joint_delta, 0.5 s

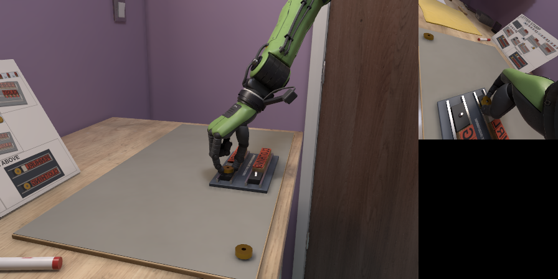R joints -51 66 109 -27 75, 280 -430 44, -1 -1 -100, 98 -20 -1, 8, tips 15 30 124, 15 64 124, 6 43 71, -10 40 62. Torso joints 887. Base. Camera 711 135 320, -53 -79 -29, -83 56 0

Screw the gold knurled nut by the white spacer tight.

R612352560169627492t503522492i504479493m500500495r500501495 B500500500
